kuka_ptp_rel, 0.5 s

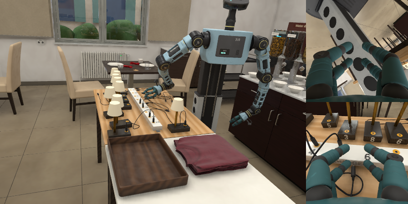R joints -16 52 -114 81 -12 -108 -61, -122 -525 878, 28 -89 -36, -96 -29 -1, 26, tips 18 -21 131, 19 21 131, -19 21 131, -19 -21 131. L joints -5 33 -98 32 7 51 -146, -27 224 667, -10 -77 -63, 66 -53 53, 17, tips 19 17 131, 19 -17 131, -19 -16 131, -19 17 131. Torso joints 862. Base. Camera 1550 -751 1465, -92 16 -36, 14 99 7

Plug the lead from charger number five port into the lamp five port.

R: PTP_REL {A1 0.11, A2 -1.47, A3 0.52, A4 -1.55, A5 0.41, A6 -0.33, A7 -0.71}
R: GRIP(25.6)
L: GRIP(17.6)
